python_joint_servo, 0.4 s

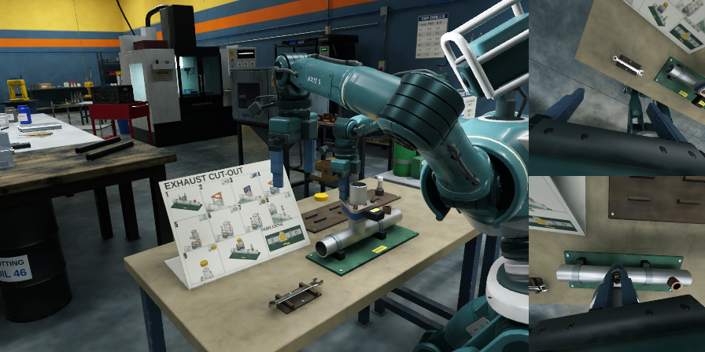R joints 102 20 -97 98 -79 86 -105, 430 -34 154, -1 0 -100, 2 -100 0, 14. L joints -5 121 26 106 126 -99 27, 352 370 335, 0 0 -100, 0 -100 0, 110. Torso joints 376. Base. Camera -59 1002 554, 59 -76 -28, -80 -60 -4
right.servo_j([1.786, 0.357, -1.701, 1.711, -1.374, 1.496, -1.832])
right.gripper.move(0.014)
left.servo_j([-0.080, 2.116, 0.450, 1.844, 2.195, -1.720, 0.471])
left.gripper.move(0.110)
torso.move(0.376)
base.move(0.000, 0.000, 0.000)

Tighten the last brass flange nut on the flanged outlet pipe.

right.servo_j([1.836, 0.361, -1.759, 1.725, -1.334, 1.451, -0.982])
right.gripper.move(0.011)
left.servo_j([-0.079, 2.116, 0.451, 1.843, 2.196, -1.721, 0.471])
